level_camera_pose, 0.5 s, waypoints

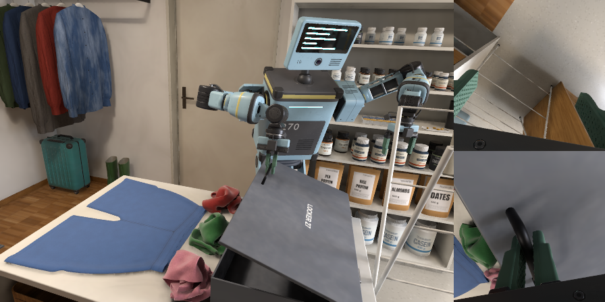R 175 441 1002, -8 97 -25, 95 0 -31, 10. L 755 421 1210, 0 100 0, 99 0 16, 110. Base. Camera 1467, 1 35 94, 100 -4 0
R544610501492597475595500469010 L689605553500600500599500516110 B500500500

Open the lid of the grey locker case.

R548598499492597475595500469007 L689605553500600500599500515110
